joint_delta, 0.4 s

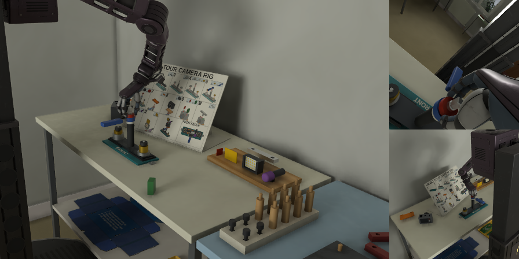R joints 67 28 -119 81 108 -69 -131, 335 -128 146, 0 1 -100, -100 5 0, 28, tips 12 19 104, 20 60 105, 5 60 105, -8 34 55, -18 33 50. Torso joints 853. Base. Camera -425 -1440 636, 59 73 -34, 78 -62 3

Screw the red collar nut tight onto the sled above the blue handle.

R493517512501514520539497t501504500i500497500m500498501r500500500l500500500 B500500500
